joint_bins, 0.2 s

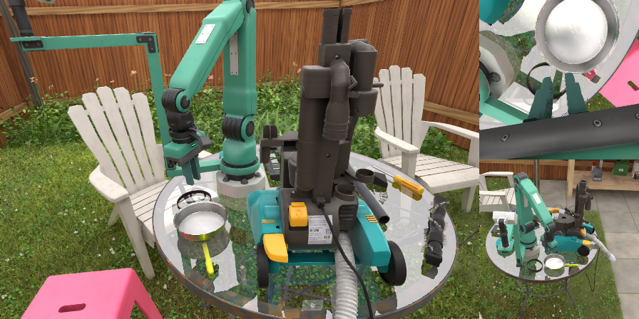R joints 48 -9 141 55 -93, 152 -166 138, -7 8 -99, 71 -70 -10, 18. Camera 826 -182 502, -88 19 -43, 23 97 -4

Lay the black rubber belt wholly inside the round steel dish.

151 148 133 106 89 42
